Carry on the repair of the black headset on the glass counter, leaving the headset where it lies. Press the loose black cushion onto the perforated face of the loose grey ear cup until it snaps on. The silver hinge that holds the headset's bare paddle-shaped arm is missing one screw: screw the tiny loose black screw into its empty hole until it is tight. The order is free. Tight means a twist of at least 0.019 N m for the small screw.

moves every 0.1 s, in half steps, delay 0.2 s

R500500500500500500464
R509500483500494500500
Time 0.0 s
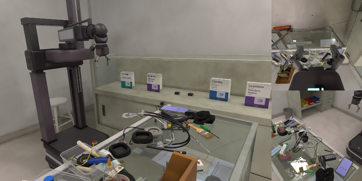C516 R451535505500600500563500578070e437486526

R520500454500486500500
R533500423500476500500
R543500400500468500500
R546500387500464500500
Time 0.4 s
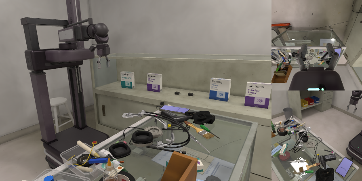C516 R455535496500600500554500584040e441486517

R545500386500464500500
R543500387500464500500
R541500384500464500500
R538500384500464500500
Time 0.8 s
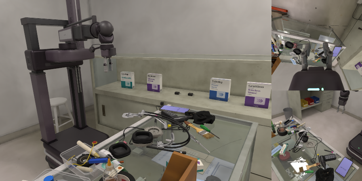C516 R465535472500600500530500595034e452486493

R538500384500464500500
R537500385497464500500
R533500383497464500500
R530500382500466500500
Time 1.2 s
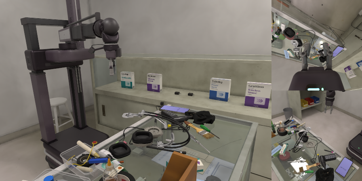C516 R473535446500600500503500600034e461486468

R531500381500466500500
R529500381500464500500
R526500381500464500500
R522500386500466500500
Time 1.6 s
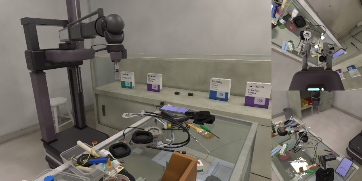C516 R480535420500600500476500597034e469486442

R521500394499470498500
R516500411499474498500
R511500430500480500500
R507500457498488501500
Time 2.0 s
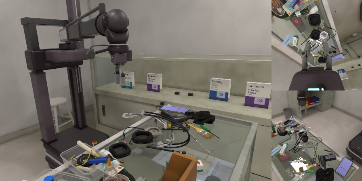C516 R484535397500600500454500589034e474486419

hold
hold
hold
R500500500
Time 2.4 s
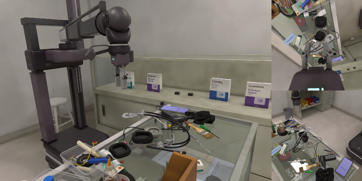C516 R485535391500600500449500586034e475486414

hold
hold
hold
hold
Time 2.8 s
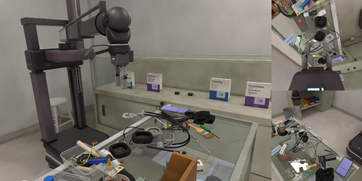C516 R485535391500600500450500586034e475486414

hold
R500502500
R500510500e499510498
R500522500e499522498
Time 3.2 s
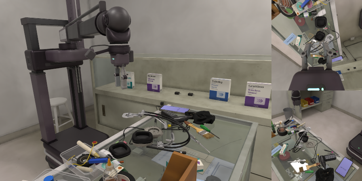C516 R485535391500600500450500586034e475486414

R500532500e499534498
R500542500e499538498
R500552500e499544498
R500558500e499544498
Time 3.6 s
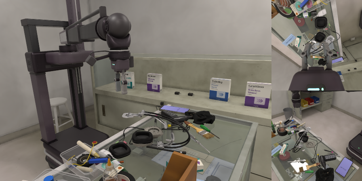C516 R485541391500600500450500586034e475492414

R500558500e499544498
R500556500e499544498
R500558500e499544498
R500558500e500544500
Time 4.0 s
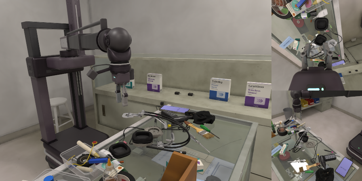C516 R485551391500600500450500586034e475503414

R500556500e500544500
R500558500e500544500
R500556500e500544500
R500558500e500544500
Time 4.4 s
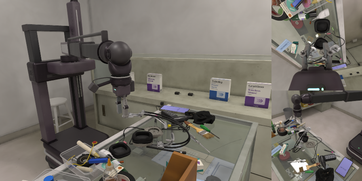C516 R485561391500600500450500586034e475513414

R500558500e500544500
R500556500e500544500
R500556500e500544500
R500556500e500544500
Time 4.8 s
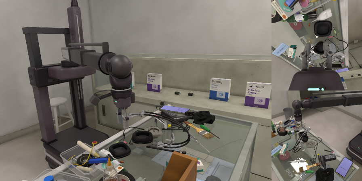C516 R485571391500600500450500586034e475523414

R500554500e500544500
R500546500e500544500
R500532500e500532500
R500514500e500516500
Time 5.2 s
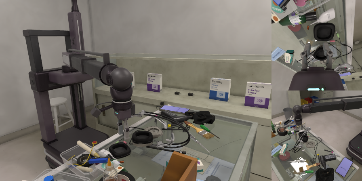C516 R485581391500600500450500586034e475533414

hold
hold
hold
hold
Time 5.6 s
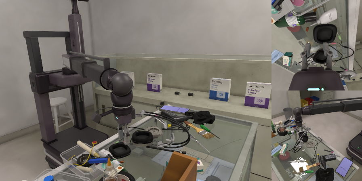C516 R485583391500600500450500586034e475534414

hold
hold
hold
R498500494
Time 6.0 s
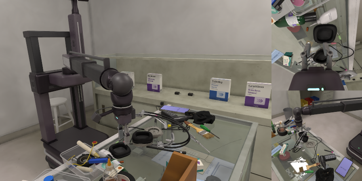C516 R485583391500600500450500586034e475534414

R494500487
hold
R498500497
hold
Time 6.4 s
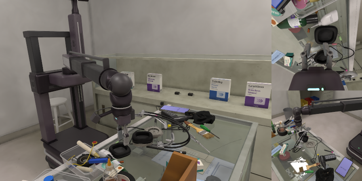C516 R484583389500600500450500586034e474534412

hold
R500502500
R500510500e499510498
R500526500e499526498
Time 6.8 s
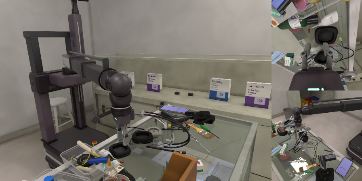C516 R484583389500600500450500586034e474535412

R500542500e500538500
R500550500e500544500
R500548500e500544500
R500540500e500540500
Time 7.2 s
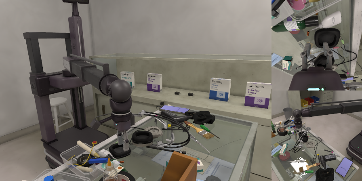C516 R484591389500600500450500586034e474542412

R500522500e500524500
hold
hold
hold
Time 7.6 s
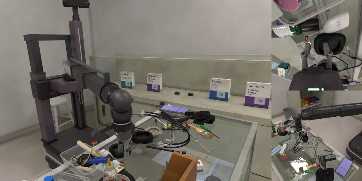C516 R484597389500600500450500586034e474548412

hold
hold
hold
hold
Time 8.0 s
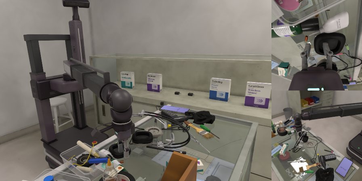C516 R484596389500600500450500586034e474548412

R500500500500502500466
hold
hold
hold
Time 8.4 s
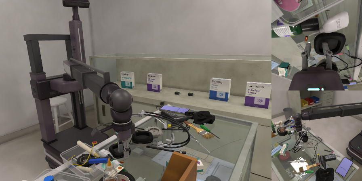C516 R484596389500600500450500587022e474548412

hold
hold
hold
hold
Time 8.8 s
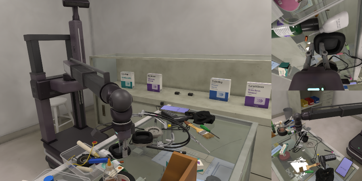C516 R484596389500600500450500587012e474548412

R500496500
R500482500e500482500
R500464500e500466500
R500452500e500456500
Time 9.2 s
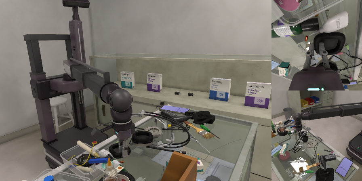C516 R484595389500600500450500587012e474546412

R500446500e500454500
R500448500e500456500
R500456500e500456500
R501472502e500472500
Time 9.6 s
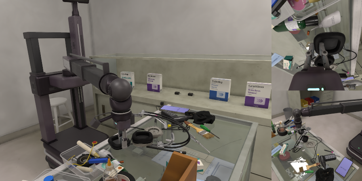C516 R484585389500600500450500587012e474536412

hold
hold
hold
hold
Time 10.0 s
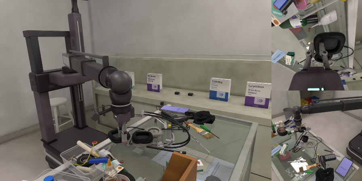C516 R484581389500600500450500587012e474533413

R487500506500520500500
R471500515500544500500
R459498522500564500500
R453498527500578500500
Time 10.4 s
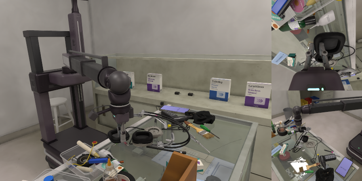C516 R481582391500600500465500594012e471533414

R452500530500586500500
R458500533500586500500
R467500539500586500500
R476500544500586500500
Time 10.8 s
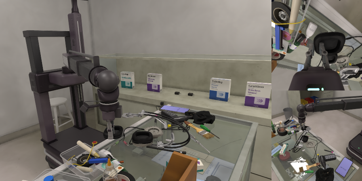C516 R471581397500600500525500597012e462533421

R484498548500584500500
R491500553500584500500
R495500555500586500500
R498500555501586502500
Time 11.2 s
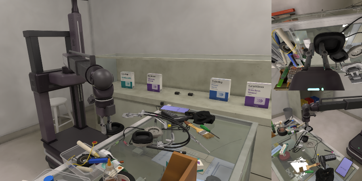C516 R467581408500600500578500563012e458533431

R506498556501586502500
R516498559500586500500
R524500563500586500500
R532500564500586500500
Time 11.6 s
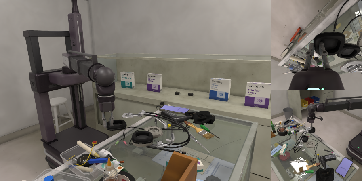C516 R468581420500600500600500503012e458532443

R541500562500586500500
R548500554500586500500
R567500534500584500500
R585500512500582500500
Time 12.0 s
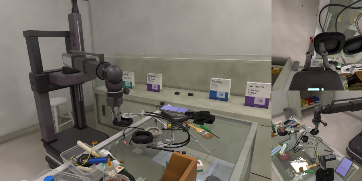C516 R477581434500600500582500442012e466533456

R596500493500574500500
R592500484500562500500
R576498483499548498500
R557500488499534498500
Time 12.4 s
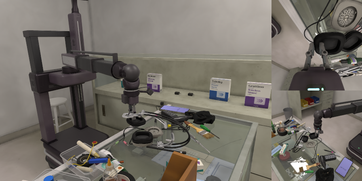C516 R496581433500600500540501408012e484533455

R529500495500518500500
R509500498500506500500
hold
hold
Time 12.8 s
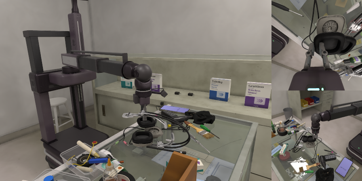C516 R504582432500600500524500403012e491533453

hold
hold
hold
hold
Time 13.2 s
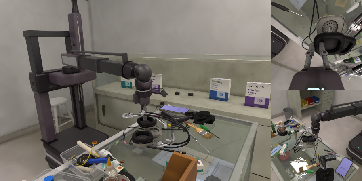C516 R504582432500600500524500403012e491533453

hold
R516498500
R530498499
R539500498
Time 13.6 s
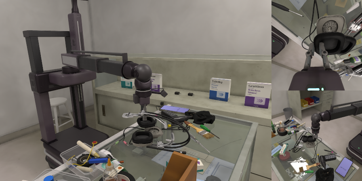C516 R505581432500600500525500403012e492533453

R534500498
R520500500
R507500499
R500500500
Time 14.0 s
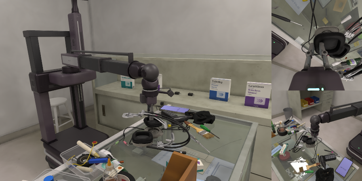C516 R512581432500600500525500403012e498533452

hold
hold
R500510500e500510500
R500526500e500526500
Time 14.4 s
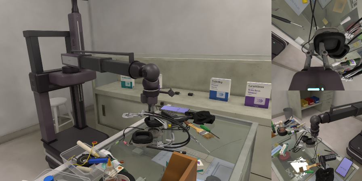C516 R512581432500600500525500403012e498533452

R500536500e500536500
R500532500e500532500
R500518500e500518500
hold
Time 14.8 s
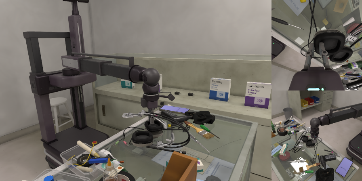C516 R512588432500600500525500403012e498539452

hold
hold
R500504500
R500514500e500514500
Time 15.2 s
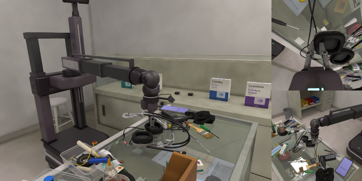C516 R512588432500600500525500403012e498539452

R500520500e500520500
R500516500e500516500
hold
hold
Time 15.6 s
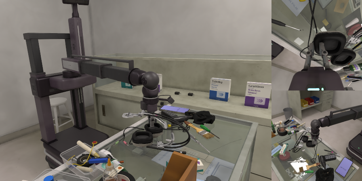C516 R512590432501600498525498403012e498542453

R502512493
R503510495501500502500
hold
hold
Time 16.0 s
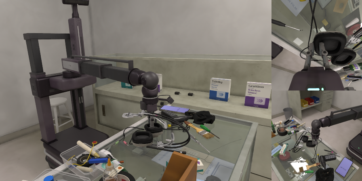C516 R512590433501600496525496403012e498542454

hold
hold
hold
R505504493
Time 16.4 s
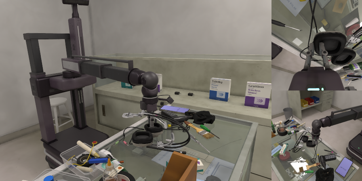C516 R512590433501600496525495403012e498542455

R505494493e502484493
R503484495e502476493
R502480496e501478494
hold
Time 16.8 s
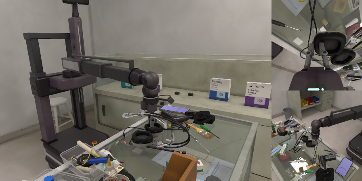C516 R513589432500600498525498403012e498540454

hold
hold
hold
hold
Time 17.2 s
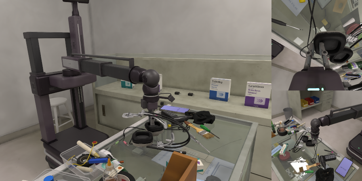C516 R512587432500600498525498403012e498539453

hold
hold
hold
hold
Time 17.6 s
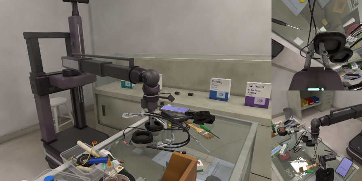C516 R512587432500600498525498403012e498538453

hold
hold
R500506500
R500510500
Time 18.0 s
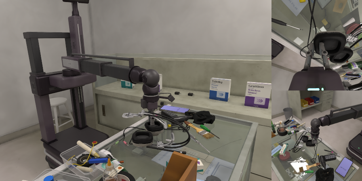C516 R512587432500600498525498403012e498538454

R500510500
hold
hold
R500498500499500498514
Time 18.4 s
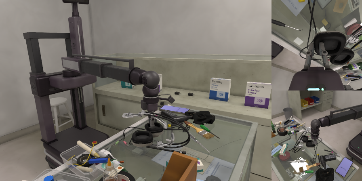C516 R512589432500600498525498403012e498540454

hold
R500498500500500500500
hold
hold
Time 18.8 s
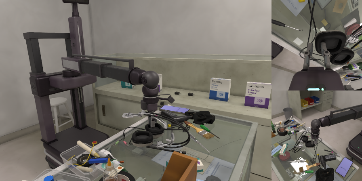C516 R512589432501600498525497403026e498540454

hold
hold
R500490500e500490500
R500476500e500478500
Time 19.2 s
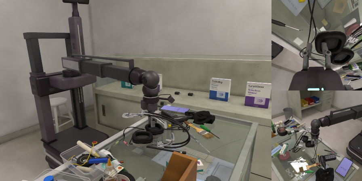C516 R512589432501600498525497403026e498540454

R500470500e500472500
R500480500e500480500
hold
hold
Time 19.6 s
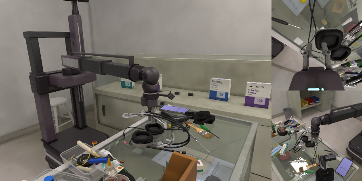C516 R512584432501600498525497403026e498535454

hold
hold
R505500503500476500483
R509500508500448500500
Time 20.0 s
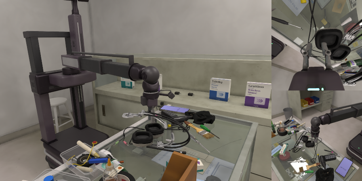C516 R512584432501600498525497403026e498535454

R514500512501426502500
R518500514500412503500
R520500515500404503500
R518500516501402502500
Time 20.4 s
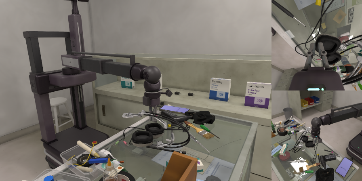C516 R515584434501600498569498428008e501535455

R518500516501402502500
R520500515501402502500
R520500515501402502500
R517500515501402502500
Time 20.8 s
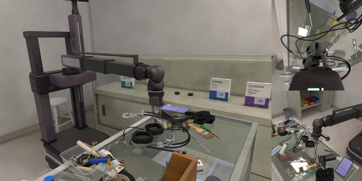C516 R519584437500600499600499493008e505535458

R518500516500402500500
R518500516500404500500
R518500516501404502500
R517500515501402502500
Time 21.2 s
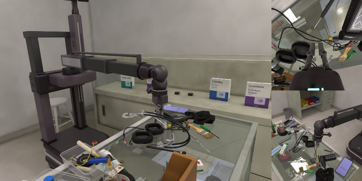C516 R523584441501600499579500561008e508535461

R518500514500402500500
R518500514500402500500
R518500516501402502500
R518500516501402502500
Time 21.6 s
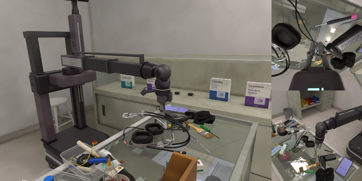C516 R527584444500600500518500598008e512535464

R518500516500402500500
R515500516500404500500
R515500516500410500500
R514500514500416500500
